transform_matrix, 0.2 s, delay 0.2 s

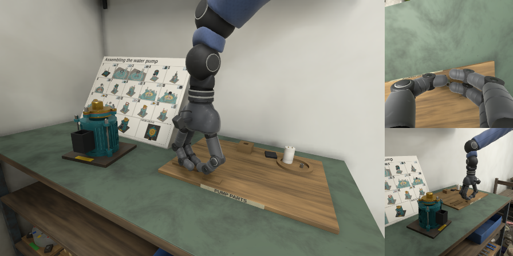R 582 -421 49, 0 0 -100, 51 86 0, 2, tips 0 -14 158, 15 10 159, -15 12 160. Base. Camera 141 -498 303, 93 20 -30, 22 -97 4
matrix: -0.860 0.510 0.001 0.582 0.510 0.860 0.001 -0.421 0.000 0.002 -1.000 0.049; gripper: 0.002; thumb: 0.000 -0.014 0.158; index: 0.015 0.010 0.159; middle: -0.015 0.012 0.160
base: 0.000 0.000 0.000

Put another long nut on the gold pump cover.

matrix: -0.982 -0.189 0.005 0.608 -0.189 0.982 -0.003 -0.354 -0.004 -0.003 -1.000 0.093; gripper: 0.000; thumb: 0.000 -0.011 0.157; middle: -0.015 0.009 0.160
base: 0.000 0.000 -0.001
